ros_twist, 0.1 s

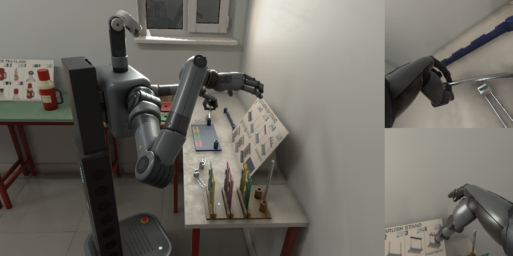R 393 -375 442, 75 11 -65, 45 -80 39, 96, tips 17 -13 122, 29 106 123, 6 107 125, -18 107 121. L 711 269 43, 4 -1 -100, -97 24 -4, 0, tips 16 -33 107, 25 -54 110, 6 -45 64, -14 -42 57. Base. Camera -259 -1067 772, 47 75 -47, 86 -51 3

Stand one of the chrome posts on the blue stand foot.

right_twist: {linear: {x: 0.000, y: 0.000, z: 0.000}, angular: {x: 0.00, y: 0.00, z: 0.00}}
right_gripper: {position: 0.096}
right_thumb: {thumb_x: 0.000, thumb_y: 0.000, thumb_z: 0.000}
right_index: {index_x: 0.000, index_y: 0.000, index_z: 0.000}
right_middle: {middle_x: 0.000, middle_y: 0.000, middle_z: 0.000}
right_ring: {ring_x: 0.000, ring_y: 0.000, ring_z: 0.000}
left_twist: {linear: {x: -0.003, y: 0.000, z: 0.028}, angular: {x: 0.00, y: 0.00, z: 0.00}}
left_gripper: {position: 0.000}
left_thumb: {thumb_x: 0.000, thumb_y: 0.000, thumb_z: 0.000}
left_index: {index_x: 0.000, index_y: 0.000, index_z: 0.000}
left_middle: {middle_x: 0.000, middle_y: 0.000, middle_z: 0.000}
left_ring: {ring_x: 0.000, ring_y: 0.000, ring_z: 0.000}
cmd_vel: {linear: {x: 0.000, y: 0.000}, angular: {z: 0.00}}
